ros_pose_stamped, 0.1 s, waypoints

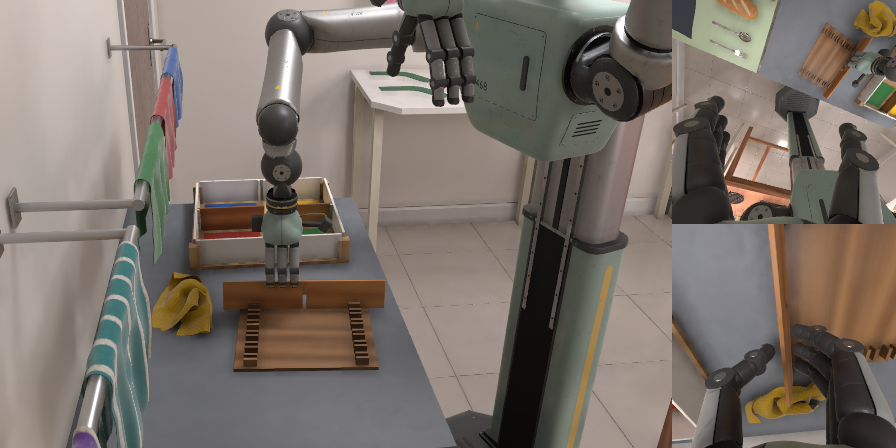R 513 -133 80, 0 1 -100, 40 92 0, 20, tips 0 -20 144, 23 18 146, 0 18 146, -23 18 146. L 444 197 551, 0 0 -100, 0 -100 0, 126, tips 0 76 145, 23 -74 147, 0 -74 147, -23 -74 147. Base. Camera 993 1001 800, -42 -79 -44, -89 45 3
right_pose: {position: {x: 0.5135, y: -0.1331, z: 0.0803}, orientation: {x: -0.204, y: -0.979, z: -0.003, w: 0.000}}
right_gripper: {position: 0.0196}
right_thumb: {thumb_x: 0.0000, thumb_y: -0.0196, thumb_z: 0.1445}
right_index: {index_x: 0.0230, index_y: 0.0177, index_z: 0.1463}
right_middle: {middle_x: 0.0000, middle_y: 0.0177, middle_z: 0.1460}
right_ring: {ring_x: -0.0230, ring_y: 0.0176, ring_z: 0.1462}
left_pose: {position: {x: 0.4443, y: 0.1966, z: 0.5514}, orientation: {x: -1.000, y: 0.000, z: 0.001, w: 0.000}}
left_gripper: {position: 0.1261}
left_thumb: {thumb_x: 0.0000, thumb_y: 0.0757, thumb_z: 0.1449}
left_index: {index_x: 0.0230, index_y: -0.0740, index_z: 0.1466}
left_middle: {middle_x: 0.0000, middle_y: -0.0740, middle_z: 0.1466}
left_ring: {ring_x: -0.0230, ring_y: -0.0740, ring_z: 0.1466}
base: {forward: 0.0000, left: 0.0000, turn_left: 0.000}

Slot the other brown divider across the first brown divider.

right_pose: {position: {x: 0.5137, y: -0.1334, z: 0.0736}, orientation: {x: -0.204, y: -0.979, z: -0.002, w: 0.000}}
right_thumb: {thumb_x: 0.0000, thumb_y: -0.0194, thumb_z: 0.1444}
right_index: {index_x: 0.0230, index_y: 0.0178, index_z: 0.1462}
right_middle: {middle_x: 0.0000, middle_y: 0.0178, middle_z: 0.1459}
right_ring: {ring_x: -0.0230, ring_y: 0.0177, ring_z: 0.1461}
left_pose: {position: {x: 0.4444, y: 0.1962, z: 0.5514}, orientation: {x: -1.000, y: 0.000, z: 0.000, w: 0.000}}
base: {forward: -0.0003, left: 0.0002, turn_left: 0.000}
